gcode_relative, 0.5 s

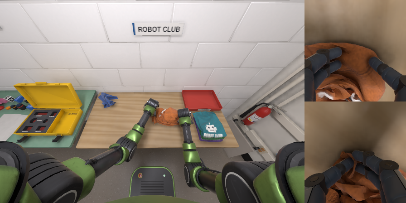R 523 -257 18, 0 7 -100, -65 76 5, 0, tips 0 -10 145, 12 3 147, -12 5 147. L 624 -22 26, 0 -3 -100, 99 -16 1, 44, tips 0 31 145, 12 -30 147, -12 -30 147. Base. Head 0 52. Camera 108 0 856, 61 0 -79, 0 -100 0

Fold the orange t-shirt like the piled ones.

T2 G91 G1 X0.5 Y-0.5 Z-6.4
